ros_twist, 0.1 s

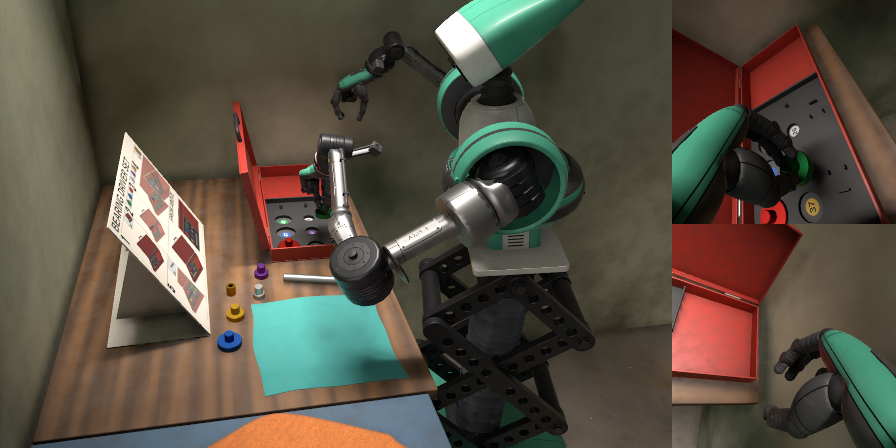R 361 -419 204, 0 0 -100, 98 -18 0, 36, tips 15 21 125, 24 72 126, 6 72 125, -10 40 66, -21 40 59. L 400 -89 101, 0 1 -100, -42 91 1, 10, tips 14 -33 124, 24 -59 125, 6 -58 125, -10 -43 56, -22 -42 51. Base. Camera 291 1181 810, 5 -86 -51, -100 -8 3

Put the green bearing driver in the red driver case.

right_twist: {linear: {x: 0.000, y: 0.000, z: 0.000}, angular: {x: 0.00, y: 0.00, z: 0.00}}
right_gripper: {position: 0.036}
right_thumb: {thumb_x: 0.000, thumb_y: 0.000, thumb_z: 0.000}
right_index: {index_x: 0.000, index_y: 0.000, index_z: 0.000}
right_middle: {middle_x: 0.000, middle_y: 0.000, middle_z: 0.000}
right_ring: {ring_x: 0.000, ring_y: 0.000, ring_z: 0.000}
right_little: {little_x: 0.000, little_y: 0.000, little_z: 0.000}
left_twist: {linear: {x: 0.000, y: 0.000, z: 0.000}, angular: {x: 0.00, y: 0.00, z: 0.00}}
left_gripper: {position: 0.000}
left_thumb: {thumb_x: 0.000, thumb_y: 0.000, thumb_z: 0.000}
left_index: {index_x: 0.000, index_y: 0.000, index_z: 0.000}
left_middle: {middle_x: 0.000, middle_y: 0.000, middle_z: 0.000}
left_ring: {ring_x: 0.000, ring_y: 0.000, ring_z: 0.000}
left_little: {little_x: 0.000, little_y: 0.000, little_z: 0.000}
cmd_vel: {linear: {x: 0.000, y: 0.000}, angular: {z: 0.00}}
